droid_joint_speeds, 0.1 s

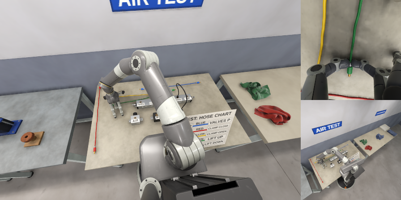R joints -14 61 33 87 -56 53 -140, 550 364 2, -1 0 -100, -98 -18 1, 1, tips 0 -15 157, 30 119 161, 0 10 158, -30 120 161. Torso joints 843. Base. Camera 8 145 849, 54 -9 -84, -16 -99 0

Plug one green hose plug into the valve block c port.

[0.00, 0.00, 0.00, 0.00, 0.00, 0.00, 0.00, 1.00, 0.000, 0.000, 0.000, 0.000, -0.015, 0.010, 0.000, 0.000, 0.000, 0.000, -0.034, 0.022, 0.000, 0.000, 0.000, 0.00]
